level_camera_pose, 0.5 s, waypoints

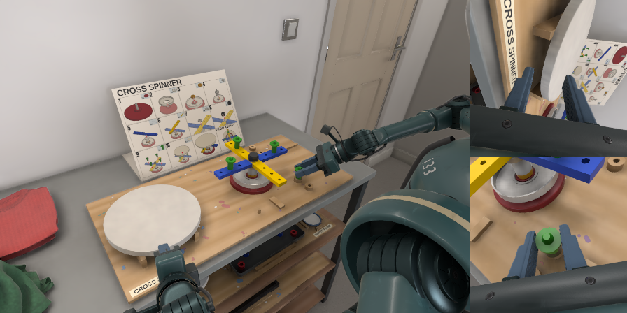R 221 536 759, -80 59 12, 15 1 99, 29. L -130 520 399, -35 44 83, -17 -90 40, 38. Base. Camera 588, 2 54 84, 100 -3 0
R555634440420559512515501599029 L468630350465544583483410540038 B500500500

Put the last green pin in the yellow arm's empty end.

R550619437421560512515500599000
